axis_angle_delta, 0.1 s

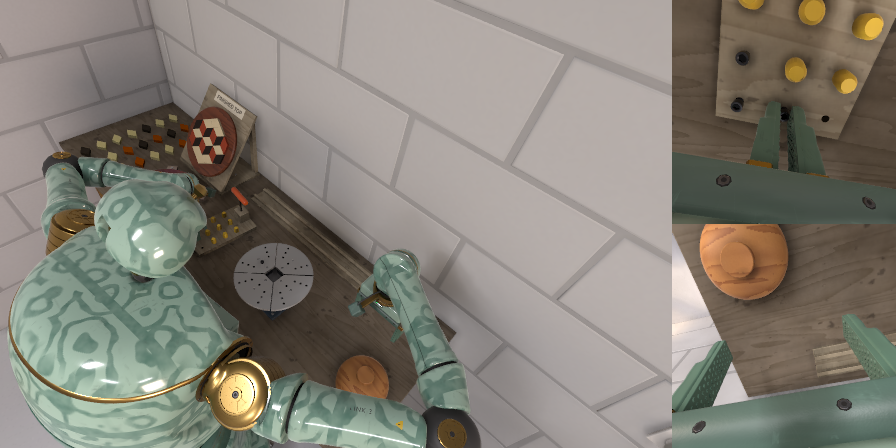R 409 -320 192, 0 0 -100, 13 99 0, 99. L 371 305 33, 0 0 -100, -24 -97 0, 9. Base. Camera -29 -420 992, 58 33 -75, 59 -80 10

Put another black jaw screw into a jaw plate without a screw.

right position: 0.0 0.0 0.0
left position: 0.0 0.0 0.5; gripper: 0.0
base: 0.0 0.0 0.0
